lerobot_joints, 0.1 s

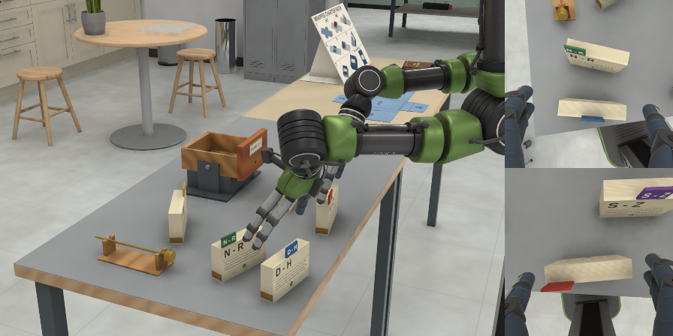R joints -28 -23 111 32 -59 104, 344 -46 96, 26 -1 -97, -3 -100 0, 126, tips 0 -79 143, 12 78 145, -12 78 145. L joints 27 -14 109 44 -109 42, 395 251 137, 37 -15 -92, -38 -93 0, 126, tips 0 78 143, 12 -77 145, -12 -77 145. Torso joints 782. Base. Camera 167 1325 691, 23 -90 -37, -97 -25 0
{"right_j1.pos": -27.7, "right_j2.pos": -22.9, "right_j3.pos": 110.6, "right_j4.pos": 32.4, "right_j5.pos": -58.8, "right_j6.pos": 104.3, "right_grip.pos": 100, "right_thumb_x.pos": 0.0, "right_thumb_y.pos": -78.5, "right_thumb_z.pos": 143.2, "right_index_x.pos": 11.5, "right_index_y.pos": 77.5, "right_index_z.pos": 144.6, "right_middle_x.pos": -11.5, "right_middle_y.pos": 77.5, "right_middle_z.pos": 144.6, "left_j1.pos": 26.5, "left_j2.pos": -14.4, "left_j3.pos": 109.0, "left_j4.pos": 43.9, "left_j5.pos": -109.4, "left_j6.pos": 42.2, "left_grip.pos": 100, "left_thumb_x.pos": 0.0, "left_thumb_y.pos": 78.3, "left_thumb_z.pos": 143.5, "left_index_x.pos": 11.5, "left_index_y.pos": -77.1, "left_index_z.pos": 144.7, "left_middle_x.pos": -11.5, "left_middle_y.pos": -77.1, "left_middle_z.pos": 144.7, "t1.pos": 781.9, "forward.pos": 0.0, "left.pos": 0.0, "turn_left.pos": 0.0}

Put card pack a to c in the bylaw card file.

{"right_j1.pos": -27.8, "right_j2.pos": -22.3, "right_j3.pos": 106.4, "right_j4.pos": 33.7, "right_j5.pos": -55.7, "right_j6.pos": 101.9, "right_grip.pos": 99, "right_thumb_x.pos": 0.0, "right_thumb_y.pos": -69.5, "right_thumb_z.pos": 145.2, "right_index_x.pos": 11.5, "right_index_y.pos": 65.5, "right_index_z.pos": 146.7, "right_middle_x.pos": -11.5, "right_middle_y.pos": 65.5, "right_middle_z.pos": 146.7, "left_j1.pos": 26.5, "left_j2.pos": -14.4, "left_j3.pos": 109.0, "left_j4.pos": 43.9, "left_j5.pos": -109.4, "left_j6.pos": 42.2, "left_grip.pos": 100, "left_thumb_x.pos": 0.0, "left_thumb_y.pos": 78.6, "left_thumb_z.pos": 143.4, "left_index_x.pos": 11.5, "left_index_y.pos": -77.4, "left_index_z.pos": 144.5, "left_middle_x.pos": -11.5, "left_middle_y.pos": -77.4, "left_middle_z.pos": 144.5, "t1.pos": 781.9, "forward.pos": 0.0, "left.pos": 0.0, "turn_left.pos": 0.0}
